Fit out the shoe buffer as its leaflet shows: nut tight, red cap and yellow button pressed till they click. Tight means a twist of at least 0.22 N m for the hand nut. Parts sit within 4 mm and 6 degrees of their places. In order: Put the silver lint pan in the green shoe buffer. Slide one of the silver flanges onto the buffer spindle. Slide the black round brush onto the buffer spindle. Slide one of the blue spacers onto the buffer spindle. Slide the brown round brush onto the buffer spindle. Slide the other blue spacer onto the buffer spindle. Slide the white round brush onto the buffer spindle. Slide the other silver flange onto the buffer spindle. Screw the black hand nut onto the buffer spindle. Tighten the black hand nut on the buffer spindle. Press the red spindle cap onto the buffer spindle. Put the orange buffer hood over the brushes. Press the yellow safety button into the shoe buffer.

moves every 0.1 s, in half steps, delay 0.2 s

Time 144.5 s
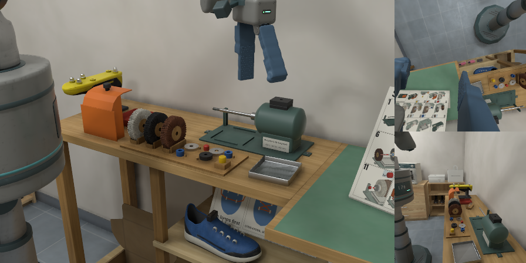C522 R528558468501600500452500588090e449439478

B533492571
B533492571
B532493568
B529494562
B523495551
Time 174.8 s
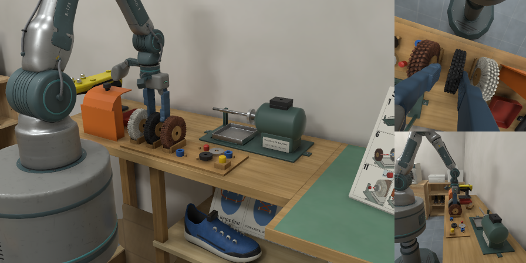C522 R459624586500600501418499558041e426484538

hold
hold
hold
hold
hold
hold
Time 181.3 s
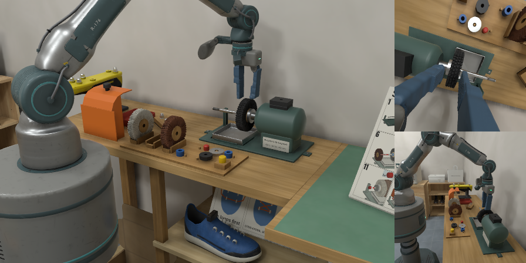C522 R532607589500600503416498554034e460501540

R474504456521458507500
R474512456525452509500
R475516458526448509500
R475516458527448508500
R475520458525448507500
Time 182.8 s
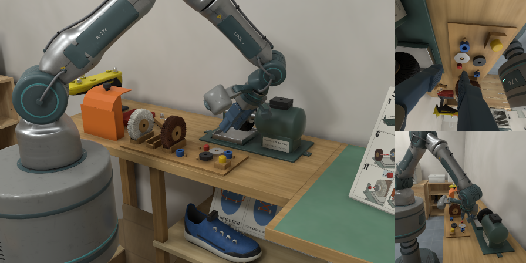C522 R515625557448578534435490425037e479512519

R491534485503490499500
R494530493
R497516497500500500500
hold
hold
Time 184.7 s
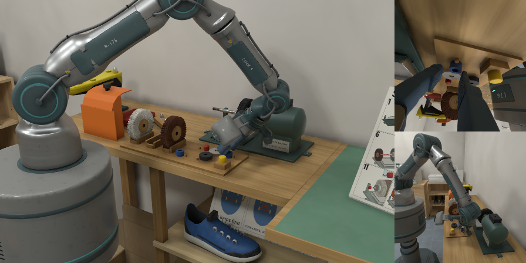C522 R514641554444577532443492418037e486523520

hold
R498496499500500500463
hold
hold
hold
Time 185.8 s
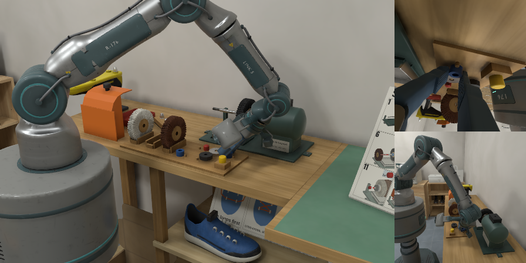C522 R514642554443576531443491418024e487524520

R490460517496500494500
R484466537491498490500
R479474552480496480500
R477480558472494470500
R476484559465492461500
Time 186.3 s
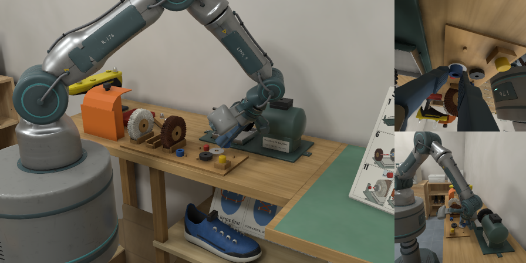C522 R512634561450583525443490418024e479514525

R478488560460492456500
R480488561457490453500
R482490562456490450500
R481488564458492451500
R481488564458492451500
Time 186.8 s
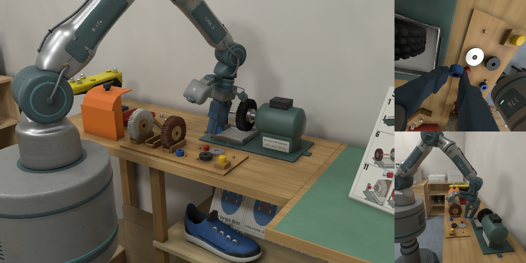C522 R506631577486598488444482419024e459503544

R481488564457490453500
R483488564457490453500
R483486564458492451500
R483486564460492452500
R483486563466494459500
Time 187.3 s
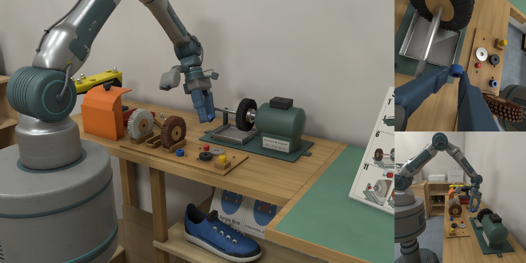C522 R501628597533580450440477423024e444510568

R485488559472494468500
R491492551482496481500
R501494538489498491500
R514496513
R520498494
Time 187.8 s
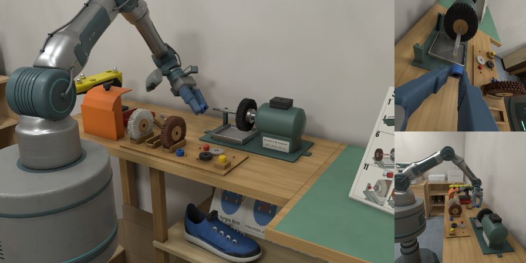C522 R498626611550561438438475426024e437526584

R515498487
hold
hold
hold
hold
hold
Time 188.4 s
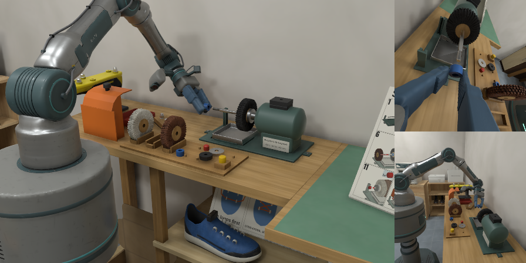C522 R501626610550560438438475426024e438527584

R502496495
hold
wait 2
R507498490502500501500
R514498484504500502500
R516498483504500502500
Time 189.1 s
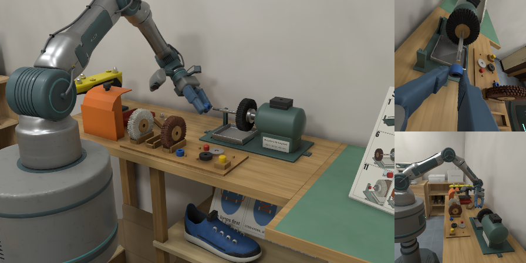C522 R502626609550561438438475426024e439526583

R515498487
R511498490502500501500
R508498491
R505496493
hold
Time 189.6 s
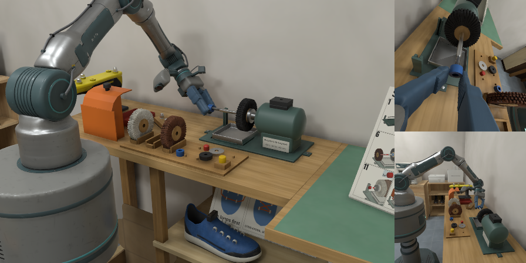C522 R505626606549563439438476425024e441524581

hold
R499498497
R502498495
R514498489
R527498479
R540498469
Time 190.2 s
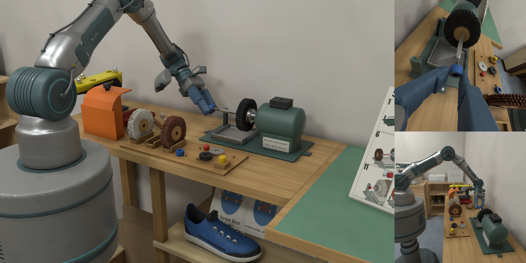C522 R507626605549562439438476425024e441524580

R547496464
R547496464
R548498465
R549498463
R547498464
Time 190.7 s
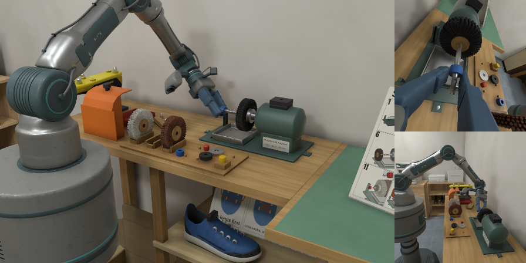C522 R517626598549563439438476425024e448523576

R541496468
R531496474
R521498481
R515498487498502499510
hold
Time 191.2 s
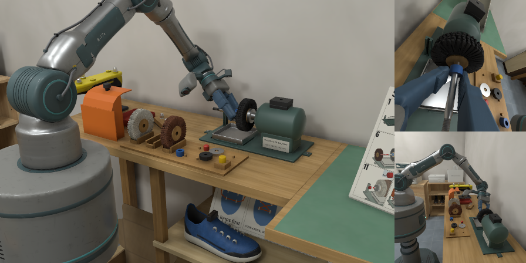C522 R528626590549563440439476425024e454523572

R502498496500500500500
hold
hold
hold
R490488502
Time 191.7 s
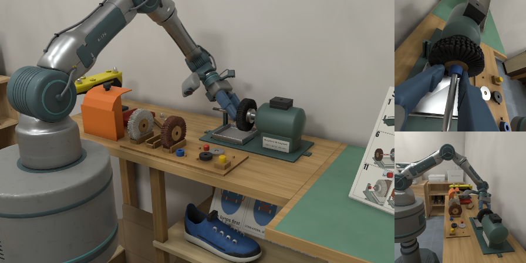C522 R529626589549563439438476425034e454523572

R478476510
R466466518505506498500
R457464518510516498500
R452464516516526498500
R449466511523534497507
R446466504529544498500
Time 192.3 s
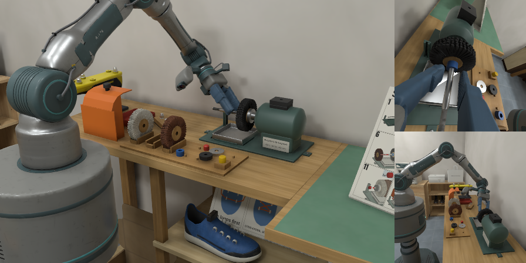C522 R522619593545565439432480429034e449518571

R444470499532548497500
R443472495534550497500
R441476489534552497500
R441478485534552497500
R442482483534550497500
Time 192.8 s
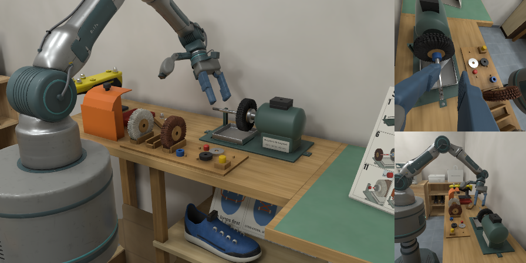C522 R507612594523580445409499459041e445507563

R443484479534550497500
R443486475534550497500
R446488474537550496500
R447490472535550496500
R448494470534550497500
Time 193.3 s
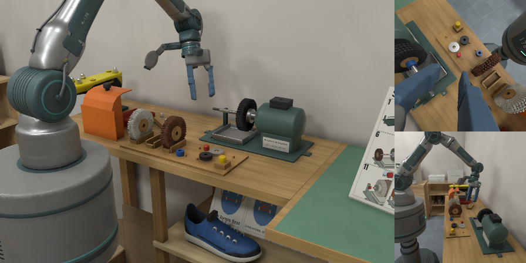C522 R491608588505595469401508511041e438492548

R450496469534548497500
R451498467529544498500
R452502466525536498500
R457510468518524499500
R464518473511514500500
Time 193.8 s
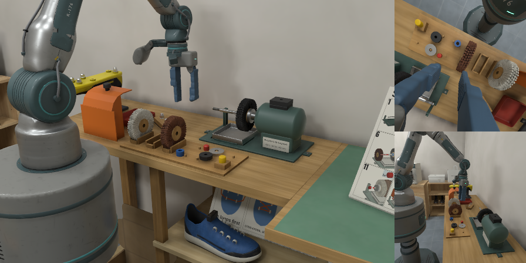C522 R479608581500600494413503550041e428481531

R477524483
R491526492500502500500
R497516497
hold
hold
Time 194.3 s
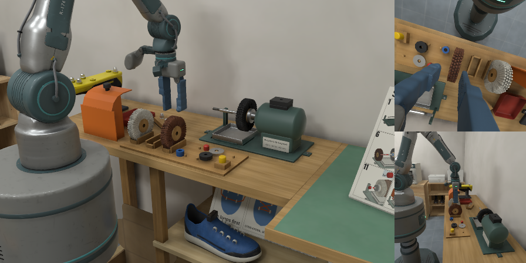C522 R473614576500600500419500558041e427481529

hold
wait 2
R498498499
R497498501
hold
R498498499
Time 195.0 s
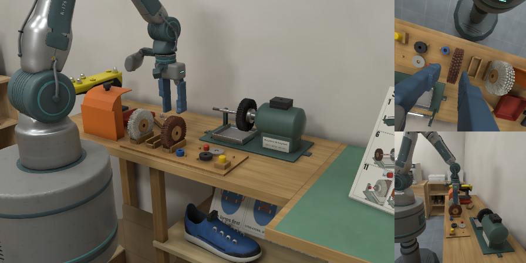C522 R473614576500600500419500558041e427481529

hold
hold
R499514497
R500530496502500501500
R500538496
R500536496
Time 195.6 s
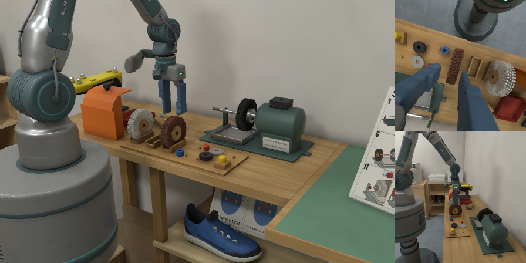C522 R473618576500600501419499558041e429482531

R500526496500498500500
R502514495
R502504496
hold
hold
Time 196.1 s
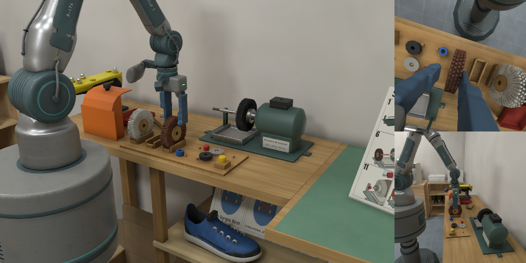C522 R473623575500600501418499557041e433484534

R498498499500500500460
R498498499500500500460
R498498499500500500460
R499498497500500500466
hold
hold
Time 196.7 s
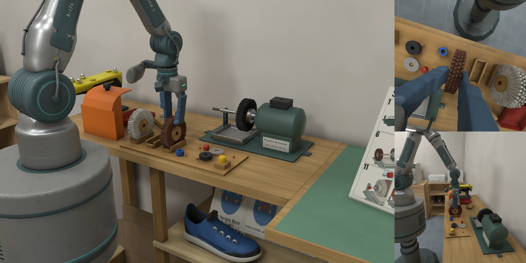C522 R473624575500600501418499557025e433484534

R498498499
hold
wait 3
R498482499
R500466500
R503456503
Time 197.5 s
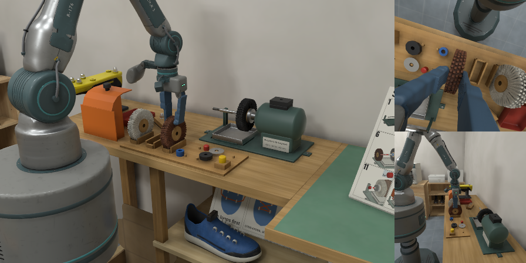C522 R473623575500600501418499557025e432483533

R509458510
R521468531
R536480553
R552490575
R562496587
